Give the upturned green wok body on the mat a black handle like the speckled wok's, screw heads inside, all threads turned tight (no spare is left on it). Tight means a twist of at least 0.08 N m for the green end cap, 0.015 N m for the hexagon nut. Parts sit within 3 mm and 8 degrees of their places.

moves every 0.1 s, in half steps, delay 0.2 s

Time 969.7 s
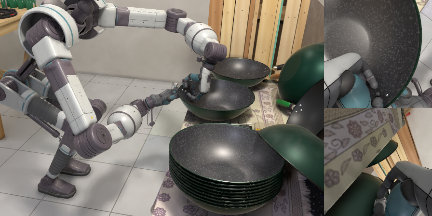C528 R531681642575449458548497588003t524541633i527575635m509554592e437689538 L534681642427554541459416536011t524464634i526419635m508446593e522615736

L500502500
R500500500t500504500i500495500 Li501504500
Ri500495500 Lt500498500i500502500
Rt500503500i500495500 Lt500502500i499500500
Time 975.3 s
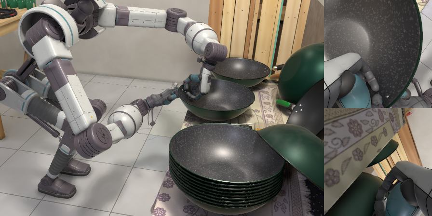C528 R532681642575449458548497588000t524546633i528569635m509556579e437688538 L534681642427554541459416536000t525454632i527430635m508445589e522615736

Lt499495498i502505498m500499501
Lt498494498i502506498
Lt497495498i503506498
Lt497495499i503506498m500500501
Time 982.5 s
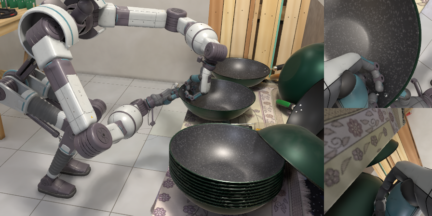C528 R532681642575449458548497588000t524546633i527568635m509556579e437688538 L534681642427554541459416536000t514450633i538433636m508445591e523615736

Lt509504500i492497500
Lt505500500i495502500
Lt503494499i499506499
Lt501492499i500508499
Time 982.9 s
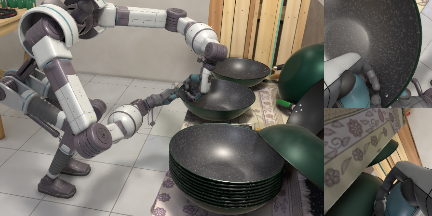C528 R532681642575449458548497588000t524546633i527568635m509556579e437688538 L534681642427554541459416536001t524457633i528427635m508445591e522615736

Lt500494499
Lt499495499i501505498
Lt499495498i502505498
Lt498494498i503505498
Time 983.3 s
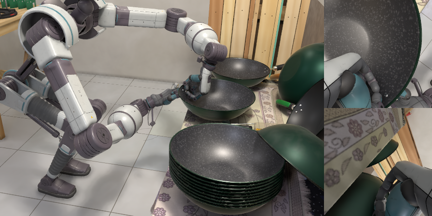C528 R532681642575449458548497588000t524546633i527568635m509556579e437688538 L534681642427554541459416536000t525454633i527431636m508445591e522615736

Lt497494498i503506498
Lt497493498i503506498
Lt497493498i502506498
Lt498493498i501506498
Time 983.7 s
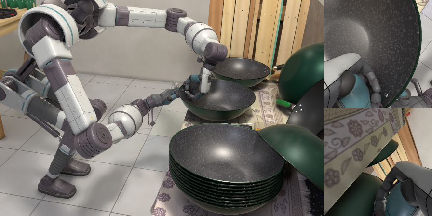C528 R532681642575449458548497588000t524546633i527568635m509556579e437688538 L534681642427554541459416536000t521453633i531432636m508445591e522615736

Lt499493498
Lt497498499i503500499
Lt495501500i505498500
Lt495502500i505496500
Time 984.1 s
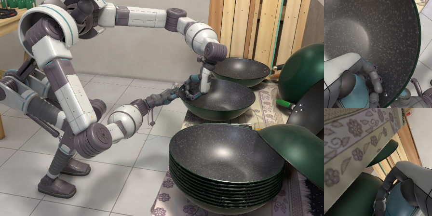C528 R532681642575449458548497588000t524546633i527568635m509556579e437688538 L534681642427554541459416536000t518450633i533436635m508445591e522615736

Lt498504500i501495500
Lt504507500i496494500
Lt508508500i491494500
Lt509507501i491496500
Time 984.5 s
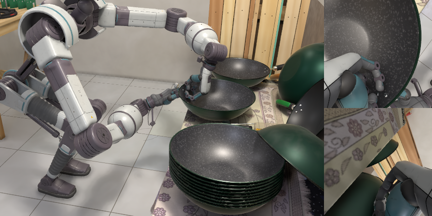C528 R532681642575449458548497588000t524546633i527568635m509556579e437688538 L534681642427554541459416536000t515452632i536430635m508445591e523615736

Lt507502501i494500500
Lt504496500i498505499
Lt502492499i500507499
Lt500492498i501507498
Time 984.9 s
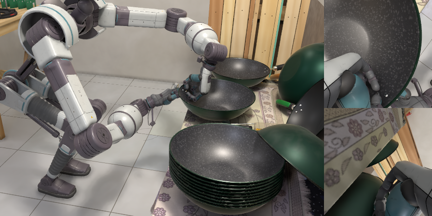C528 R532681642575449458548497588000t524546633i527568635m509556579e437688538 L534681642427554541459416536001t524457633i528427635m508445591e522615736

hold
Lt498495498i501505498
Lt498495498i502505498
Lt497494498i502506498
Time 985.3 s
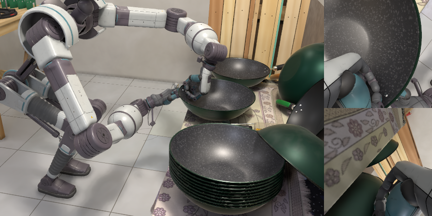C528 R532681642575449458548497588000t524546633i527568635m509556579e437688538 L534681642427554541459416536000t525453633i528431635m508445591e522615736

Lt497494498i503506498
Lt498493498i503506498
Lt498492498i502507498
hold
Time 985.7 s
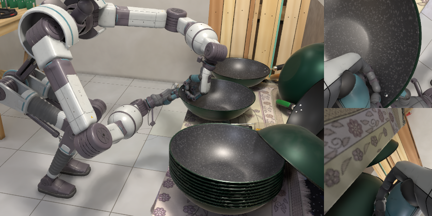C528 R532681642575449458548497588000t524546633i527568635m509556579e437688538 L534681642427554541459416536000t520452633i531432636m508445591e522615736

Lt497497499i502502499
Lt496500500i504499500
Lt494502500i505497500
Lt496503500i503496500
